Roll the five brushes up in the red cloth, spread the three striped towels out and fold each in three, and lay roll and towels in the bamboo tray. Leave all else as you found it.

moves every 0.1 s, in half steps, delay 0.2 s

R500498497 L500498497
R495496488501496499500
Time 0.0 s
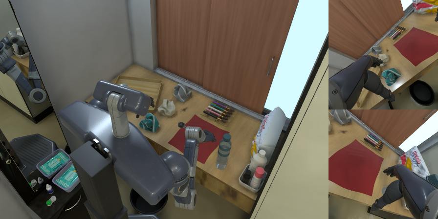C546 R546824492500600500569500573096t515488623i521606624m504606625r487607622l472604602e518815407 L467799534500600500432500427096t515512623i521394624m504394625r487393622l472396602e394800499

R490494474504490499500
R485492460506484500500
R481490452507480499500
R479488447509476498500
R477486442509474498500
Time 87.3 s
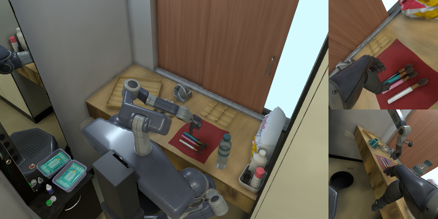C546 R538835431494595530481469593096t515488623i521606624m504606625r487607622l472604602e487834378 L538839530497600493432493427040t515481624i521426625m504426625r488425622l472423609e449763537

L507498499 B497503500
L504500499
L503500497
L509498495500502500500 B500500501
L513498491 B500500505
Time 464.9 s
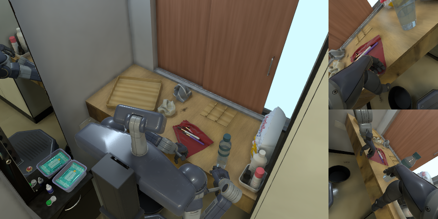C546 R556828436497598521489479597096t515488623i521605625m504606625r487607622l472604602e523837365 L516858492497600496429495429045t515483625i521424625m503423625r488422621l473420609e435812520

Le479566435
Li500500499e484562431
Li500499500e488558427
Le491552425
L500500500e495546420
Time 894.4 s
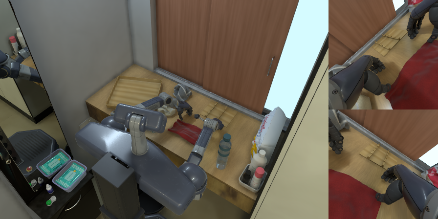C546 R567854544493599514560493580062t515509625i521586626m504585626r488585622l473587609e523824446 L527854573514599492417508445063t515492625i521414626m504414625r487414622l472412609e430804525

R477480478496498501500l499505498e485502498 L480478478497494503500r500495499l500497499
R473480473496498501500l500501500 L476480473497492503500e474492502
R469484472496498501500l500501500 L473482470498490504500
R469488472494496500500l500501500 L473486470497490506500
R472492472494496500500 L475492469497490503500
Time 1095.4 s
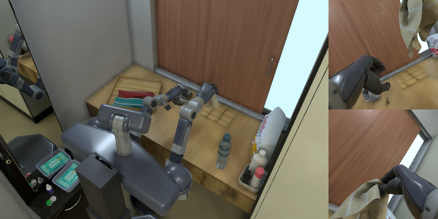C546 R555765538551556565535417544000t515538626i524552626m504552627r487547621l472549609e503820450 L521810566564573523451562439039t515480624i521426625m504426625r487426622l473423609e441835485

R471500516 L459492494484498471500
R471500516 L458490492485498468500
R471500516 L458490492485498468500
R470498514 L458490492486498470500
R470498514 L457492491485498468500
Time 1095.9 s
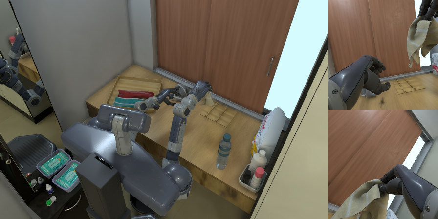C546 R548765543551556565535417544000t515538626i524552626m504552627r487547621l472549609e500819451 L510807564582555516471564429040t515480624i521426625m504426625r487426622l473423609e435839478

R472500514 L455492492485496468500
R471500516 L458490492486496470500
R471500516 L459490491486498470500
R472500514 L461492492486498470500
R474498513 L462494494486498472500
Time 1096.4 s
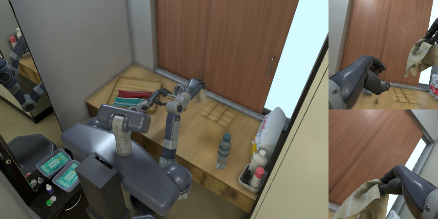C546 R539765548551556565535417544000t515538626i524552626m504552627r487547621l472549609e496817452 L499804562594530512492559419040t515480624i521426625m504426625r487426622l473423609e429842469

R475498512 L465494491487498474500
R475500512 L468492491487498474500
R477498510 L471494491488498475500
R481498509 L472494493491498478500
R483498508 L476494492491500481500
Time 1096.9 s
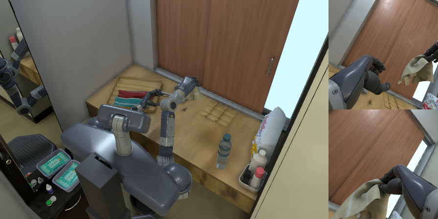C546 R533765553551556565535417544000t515538626i524552626m504552627r487547621l472549609e494815453 L490801561599509512506549413040t515480624i521426625m504426625r487426622l473423609e426843463

R486500505 L481494493492500485500
R493500501 L489496497496500493500
L497498497499500496500
hold
hold
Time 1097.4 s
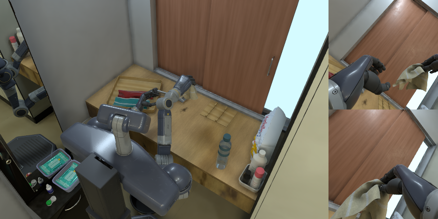C546 R528765555551556565535417544000t515538626i524552626m504552627r487547621l472549609e493814454 L483800560599494513514540410040t515480624i521426625m504426625r487426622l473423609e424843459

L502498496501500501500
hold
hold
hold
hold
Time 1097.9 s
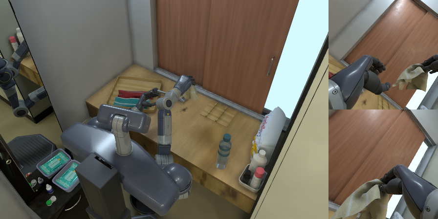C546 R529765555551556565535417544000t515538626i524552626m504552627r487547621l472549609e493814454 L484800560599494513514540410040t515480624i521426625m504426625r487426622l473423609e424843459

hold
hold
hold
hold
hold
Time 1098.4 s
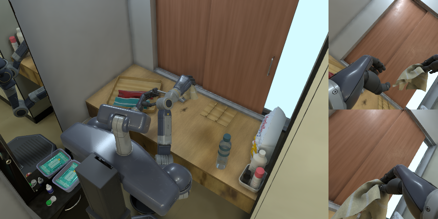C546 R529765555551556565535417544000t515538626i524552626m504552627r487547621l472549609e493814454 L484800560599494513514540410040t515480624i521426625m504426625r487426622l473423609e424843459

R500498497500496500500 L501500499499502499500t500497500i500501500m500501500r500502500l500503500
R500498497500490500500 L501502501499504499500t501488498i500505499m500503499
R502498496500486500500 L501502501497504500500t501495500i500502500m500501500l500502500
R500498494500486500500 L503504503496506498500t501488498i500506499m500504499
R500500494501484501500 L503506503497508497500t499505501i500499501m500500501
R499498496503482500500 L501506504497506497500t499506501
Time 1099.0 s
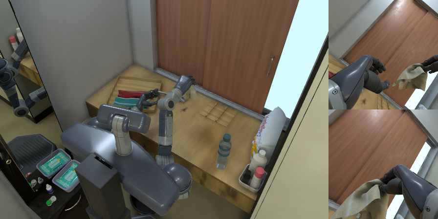C546 R528765555547556568532417546000t515538626i524552626m504552627r487547621l472549609e494815453 L484800561599493511513539409029t516473623i521429625m504428625r487427622l473426609e424843460

R499496496501482499500 L501506504496506498500
R499498496500482500500 L501506504496508498500
R499498496500480500500 L503506506496508498500
R500498497500478500500 L503506506496508498500
R502498496501478501500 L503508506494510497500
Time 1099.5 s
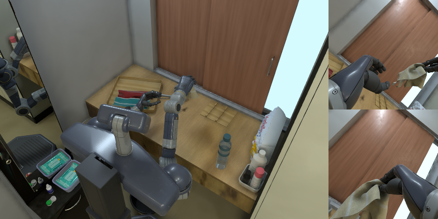C546 R527765555534556576524417551000t516538626i524552626m504552627r487547621l472549609e499817452 L484803562600491503506535407035t515478624i521429626m504428626r487427622l473426609e426843464

R502500496501478501500 L503508506494510497500
R499500496500476500500e528502499 L503508506496508498500
R499498496500476500500 L503508506496508498500
R500498497500476500500 L503506506496510496500
R500498497500476500500 L503508506494510497500
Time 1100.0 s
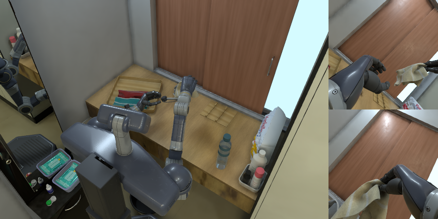C546 R527766555519556581514417554000t516538626i524552626m504552627r487547621l472549609e506819451 L485805564599489496500531405035t515478624i521428626m504428626r487427622l473426609e428842468

R500498497501476501500 L504508507494510497500
R500498497501476501500 L503510506494510497500
R499498499500474500500 L503508506496510498500
R500498497500474500500 L503508506496510498500
R499498496501476501500 L504508507494510497500
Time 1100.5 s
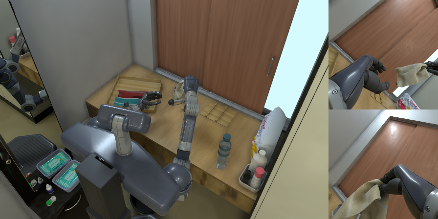C546 R526765556498556583500417556000t516538626i524552626m504552627r487547621l472549609e517818451 L486808567598485486491525404035t515478624i521428626m504428626r487427622l473426609e430841474

R499498499501478501500 L503508506494508497500
R499498499500478500500 L504508504496508498500
R500498497500478500500 L503508506496508498500
R500498497500478500500 L503506506496508498500
R500498497501480501500 L503506506497508497500
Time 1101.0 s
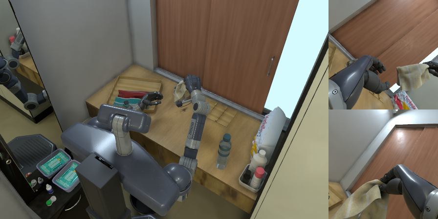C546 R525765556480556580487417554000t516539626i524552626m504552627r487547621l472549609e524815451 L487810569596481479483521404035t515478624i521428626m504428626r487427622l473426609e431839479

R500498497501482501500 L503506503497508497500
R499498499500482500500 L503504503496508498500
R499498499500484500500 L501504504496506498500
R500498497500486500500 L500506503496506498500
R500500497500488500500 L501504501
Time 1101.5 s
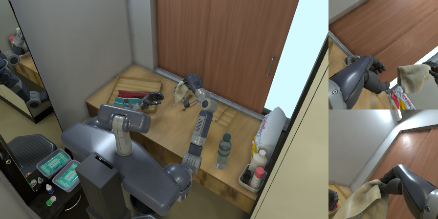C546 R524765556466556576478417551000t516539626i524552626m504552627r487547621l472549609e528810453 L487812570594478472476518405035t515478624i521428626m504428626r487427622l473426609e432838483

R500498497500490500500 L501502501499504499500
R499498496500492500500
hold
R500498497 L500498497
hold
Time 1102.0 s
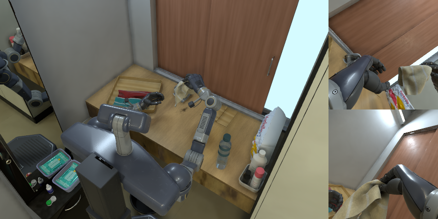C546 R524765556458556572473417549000t516539626i524552626m504552627r487547621l472549609e530808455 L487813571592476469473516405035t515478624i521428626m504428626r487427622l473426609e433837485

hold
hold
hold
hold
hold
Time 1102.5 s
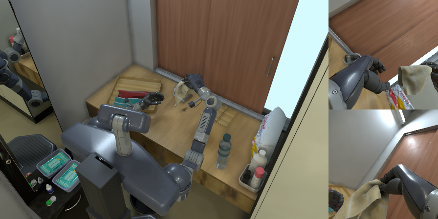C546 R524765556459556572473417549000t516539626i524552626m504552627r487547621l472549609e530808455 L487813571592476470473516405035t515478624i521428626m504428626r487427622l473426609e433837485

hold
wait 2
L503500494494504500500i500499500
L506500492489506499500
L508498490485508498500
L508498490482510498500
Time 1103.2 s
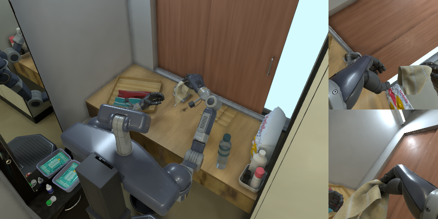C546 R524765556459556572473417549000t516539626i524552626m504552627r487547621l472549609e530808455 L488814571592475469471513405035t515478624i521428626m504428626r487427622l473426609e433837485

L509500489480510499500
L508500488480510499500
L509498486477512499500
L509498486476512497500
L509500486476512497500
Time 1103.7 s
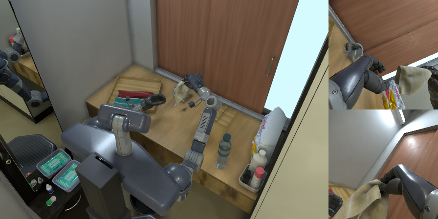C546 R524765556459556572473417549000t516539626i524552626m504552627r487547621l472549609e530808455 L490813568588467465461494408035t515478624i521428626m504428626r487427622l473426609e432838484

L511500485475512499500
L511500485473514500500
L512500484473514497500
L512498486473514497500
L512500484472514499500
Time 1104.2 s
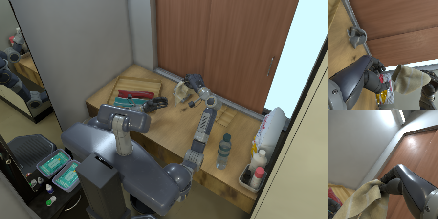C546 R524765556459556572473417549000t516539626i524552626m504552627r487547621l472549609e530808455 L493813565583456465450473418035t515478624i521428626m504428626r487427622l473426609e432838483

L511500485472514499500
L512500484472514499500
L512498484473514497500
L511500485473514497500
L511500485473514497500
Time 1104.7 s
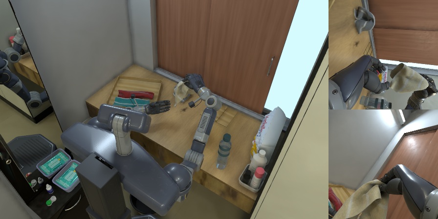C546 R524765556459556572473417549000t516539626i524552626m504552627r487547621l472549609e530808455 L496813561577445467439454435035t515478624i521428626m504428626r487427622l473426609e432838482

L511500485475512499500
L511500485475512499500
L509500483476512497500
L508500485479512498500
L509498486480512499500
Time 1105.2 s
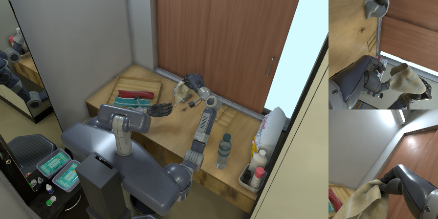C546 R524765556459556572473417549000t516539626i524552626m504552627r487547621l472549609e530808455 L498813558572436473432441456035t515478624i521428626m504428626r487427622l473426609e432838482

L509498489480510499500
L508498488482508498500
L505500487485508498500
L505500490486508499500
L503498494
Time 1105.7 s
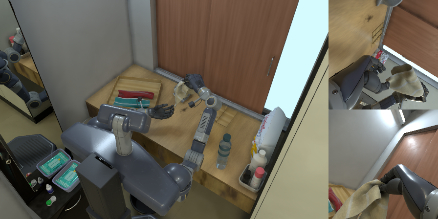C546 R524765556459556572473417549000t516539626i524552626m504552627r487547621l472549609e530808455 L500813555569430479427436474035t515478624i521428626m504428626r487427622l473426609e432839481

hold
hold
hold
L504494496
L509488495
L515484492
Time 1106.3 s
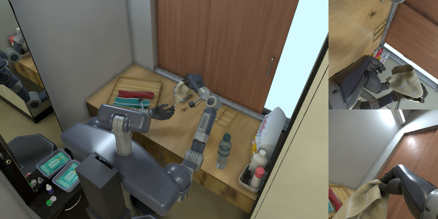C546 R524765556459556572473417549000t516539626i524552626m504552627r487547621l472549609e530808455 L501813555568430480427435478035t515478624i521428626m504428626r487427622l473426609e432839481

L517482492
L519480491
L519478491
L518480490
L516480491t500499500i500501500m500501500r500503500l500503500
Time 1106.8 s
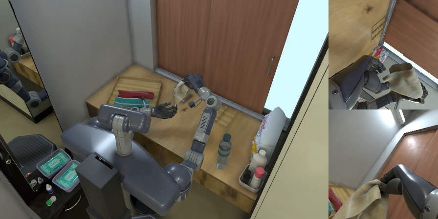C546 R524765556459556572473417549000t516539626i524552626m504552627r487547621l472549609e530808455 L506808554568430480427435478035t515478624i521428626m504428626r487427622l473426609e433838481

L515482492t501493499i500505499m500502499
L512486495t500498500i500503500m500503500l500502500
Lt501491498i500505499m500503499
Lt500501500i500499500m500499500
L500498497t500498500i500504500m500504500r500504500l500504500
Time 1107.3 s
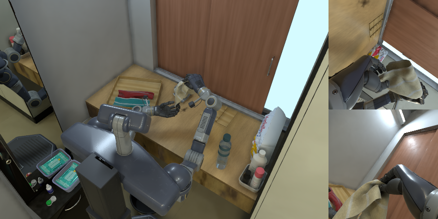C546 R524765556459556572473417549000t516539626i524552626m504552627r487547621l472549609e530808455 L509805552568430480427435478025t515472623i521432625m504431625r487430621l473428609e434838481

Lt500499501r500505500l500505500
Lt500498501i500504500r500505500l500505500
Lt500497500i500505500m500505500r500505500l500505500
Lt500496500i500505500m500505500r500505500l500505500
Lt500496500i500505500m500505500r500505500l500505500
Lt500496500i500505500m500505500r500505500l500505500
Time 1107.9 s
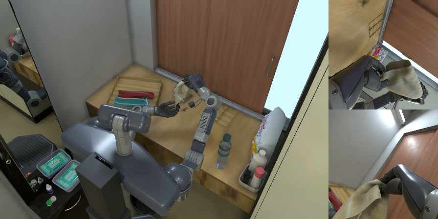C546 R524765556459556572473417549000t516539626i524552626m504552627r487547621l472549609e530808455 L509805552568430480427435478019t515470624i521437625m504436625r487437622l473435609e434838481

Lt500496500i500505500m500505500r500505500l500505500
Lt500496500i500505500m500505500r500505500l500506500
Lt500496500i500505500m500505500r500505500l500506500
Lt499496500i500505500m500505500r500505500l500506500
Lt499496500i500506500m500505500r500505500l500506500
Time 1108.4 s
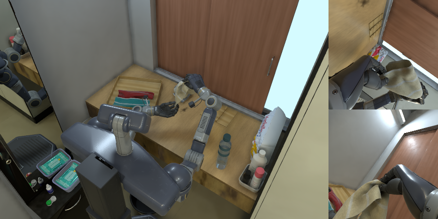C546 R524765556459556572473417549000t516539626i524552626m504552627r487547621l472549609e530808455 L509805552568430480427435478005t516464624i521445626m504444625r487445622l473443609e434838481

Lt500495500i500506499m500505500r500506500l500505500
Lt500494500m500505500
Lt500493499i500506498m500505499
Lt501491497m500503498
Lt502481493i499512496m500505497
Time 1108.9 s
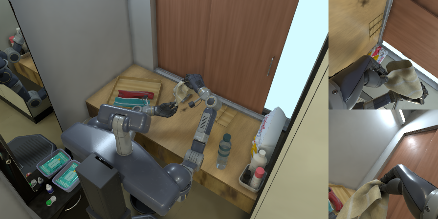C546 R524765556459556572473417549000t516539626i524552626m504552627r487547621l472549609e530808455 L509805552568430480427435478000t514462626i521448626m504450626r487452622l473450610e434838481

Lt503472488i498516493m501508496
Lt504470487i497517493m501508496
hold
hold
hold
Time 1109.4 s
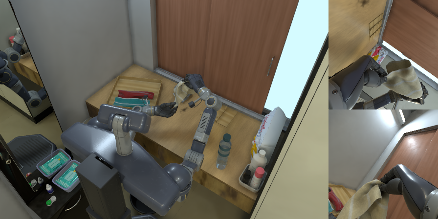C546 R524765556459556572473417549000t516539626i524552626m504552627r487547621l472549609e530808455 L509805552568430480427435478000t513460625i521450626m505450626r487453622l473451610e434838481

Lm500509495
hold
hold
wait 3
R497500497501502501500 L496494501507496502500
R494502497 L490490504514492504500
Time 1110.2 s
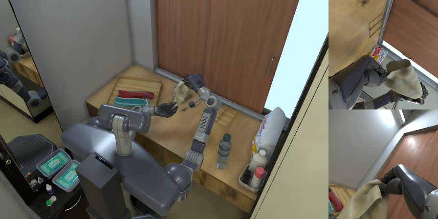C546 R524765556459556572473417549000t516539626i524552626m504552627r487547621l472549609e530808455 L509805552568430480427435478000t512459625i522451625m504450626r487453622l473451610e434838481

R493502495501502499500 L487488506517490504500
R495502494501502499500 L485488508518490505500
R495502494500502500500 L485486508521490505500
R493502495500502500500 L485486508522488504500
R493502495501504501500 L485486508524486505500
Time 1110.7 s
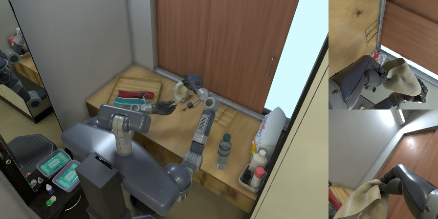C546 R523766556460555573474417549000t516539626i524552626m504552627r487547621l472549609e528810454 L506802555573436475432437461000t512459625i522451625m504450626r487453622l473451610e433838482

R493504495 L484486509525486507500
R493504495500502500500 L482482510528484507500
R493502495500504500500 L482482510528484507500
R492504494 L481482509528484507500
R492506494501504499500 L480480510528484507500
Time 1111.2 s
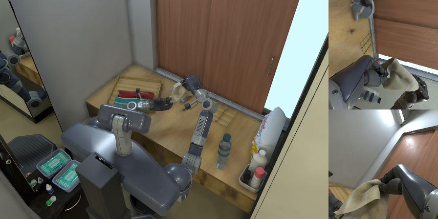C546 R521767555462555575476416549000t516539626i524552626m504552627r487547621l472549609e527812452 L502799558580448472443446438000t512459624i522451625m504450626r487453622l473451610e433838482

R490504495503504500500 L480482510531484507500
R490504495501504501500 L481480512531482507500
R493504495500504500500 L481480512531482507500
R493504495500504500500 L481480509532482509500
R492504494501504501500 L481480509532482509500
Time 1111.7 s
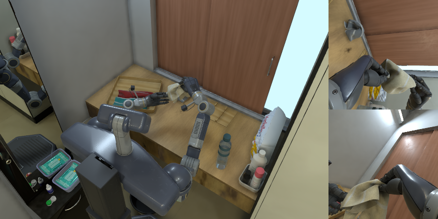C546 R519769555465554576478416550000t516539626i524552626m504552627r487547621l472549609e525815451 L497794562588462472458464417000t512458624i522451625m504450626r487453622l473451610e432838482

R492504494 L480480510531482507500
R490506495500504500500 L480482510531482507500
R490504495 L481482509531482507500
R492504494503504500500 L481482509531484507500
R493504495503504500500t503534486i495482492 L481482509531484507500
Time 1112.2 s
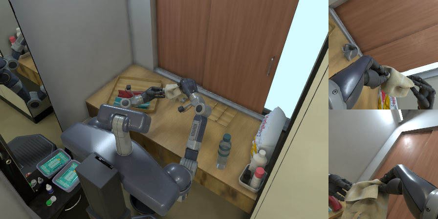C546 R516771554467554578480416550000t516539626i524552626m504552627r487547621l472549609e523818449 L492790565595477479476489404000t512458624i522451625m504449626r487453622l473451610e431838482

R493504495500504500500t501522492i497491496m500497497r499507501l499506501 L483480508528484507500
R493504495500504500500t500499498i498507500m500510499r499516502l498515501 L484482506528484507500
R492504494t500483498i498518499m500523500r500527502l499522501 L484484506528484507500
R492504494500502500500t500479498i498522500m500519499r500518500l501521499 L484484506525486507500
R493502495500504500500t500480499i498517499m500514499r501508498 L484486506524486505500
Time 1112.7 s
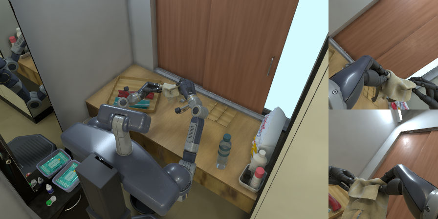C546 R514772554470553579482415550008t515537625i522558626m504561626r486562623l470563611e521820447 L487786569599489489491515402000t512458624i522451625m504449626r487453622l473451610e431838482

R494502497t500491500i499508500r501505498l502507499 L486486505524488505500
R496504496501502501500t500498500m500501500 L489488502521488505500
R496504493501502501500r500504500 L490488504520488504500
R498504489i501499500 L493488501517490504500
R498502483501502499500 L496488501515492505500
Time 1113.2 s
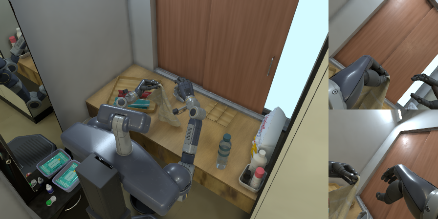C546 R513774553472553580484415550041t515519624i520575626m504574626r488575621l473577609e519822446 L483783571600495499501535406000t512457624i522451625m504449626r487453622l473451610e431838482

R500506479 L499486499514494506500
R501508475 L500486497511496509500
R504508472 L503484497509496510500
R504508472499500501500 L504484496512496513500
R503508476498502507500 L506482495513494515500
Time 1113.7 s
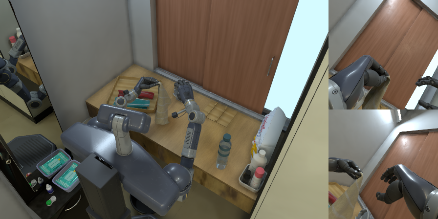C546 R513776548473552581484415550040t515519624i521574626m504574626r487575621l473577609e518826442 L483780572600502505503547412000t512457624i522451625m504449626r487453622l473451610e431838484

R501510480496502514500 L507482493513494515500
R501510486495502518500 L510480493515494516500
R499512490495504521500 L509478495516494518500
R498514491495506524500 L509478495517494519500
R498514491493506525500 L509478492517492519500
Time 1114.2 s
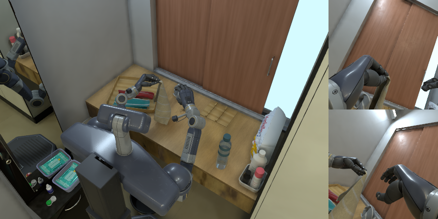C546 R513779544468551580496415553040t515519624i521574626m504574626r487575621l473577609e516829438 L485776572598517512500558419000t512457624i522451625m504449626r487453622l473451610e432836488

R499514493493506525500 L510478491517492519500
R498516491493506528500 L512476492519494521500
R499516490493506531500 L510476493519492521500
R498516491493506531500 L510474493520492519500
R498518491493506531500 L512476492522492521500
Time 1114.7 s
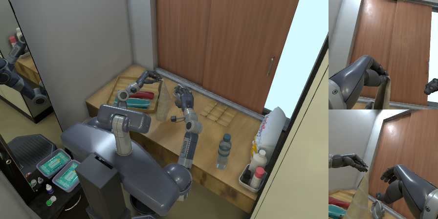C546 R512783542459547578521422558040t515519624i521574626m504574626r487575621l473577609e511833433 L487771571592532522492571430000t512457624i522451625m504449626r487453622l473451610e433833493

R498518491491506529500 L512478492519492521500
R499510493495504518500 L507486493511496512500
hold
R500500497
hold
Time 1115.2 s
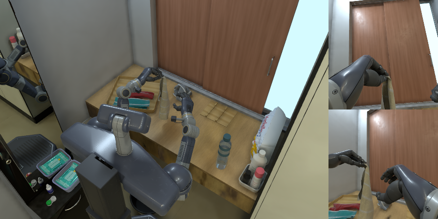C546 R512787541453542578539431561040t515519624i521574626m504574626r487575621l473577609e508835429 L489767570586541531485578439000t512457624i522452625m503448626r487453622l473451610e434831496

hold
R499508493496502514500 L504488496508496509500
R498516491491506529500 L510480493516494518500
R498520491491508535500 L512476489519492521500
R496520490493506534500 L510478491519492521500
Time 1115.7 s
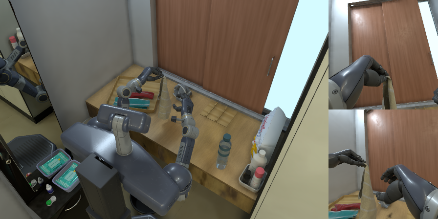C546 R511788541451540577545435562040t515519624i521574626m504574626r487575621l473577609e507835429 L490766571583543535483579442000t512457624i522452625m503448626r487453622l473451610e434831497

R496520490491506532500 L510478493517494519500
R498518491491508532500 L510480493516494518500
R498518491491506532500 L510482493515494516500
R496518490493506531500 L510484493515494516500
R496518490491506529500 L509484492513494515500
